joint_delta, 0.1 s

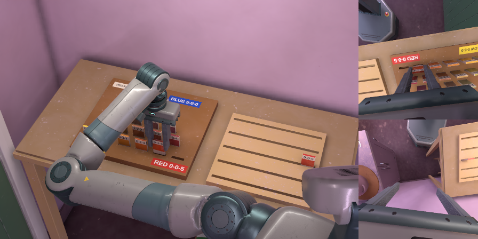R joints 103 11 -85 70 -81 102 -120, 681 -21 241, 0 0 -100, 0 100 0, 128. L joints -46 69 63 117 83 -109 25, 314 636 80, 0 0 -100, -28 96 0, 37. Torso joints 634. Base. Camera -500 -86 1316, 54 43 -72, 59 -81 -3

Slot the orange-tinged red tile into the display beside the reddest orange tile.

L498496491501494509499491 B500500500
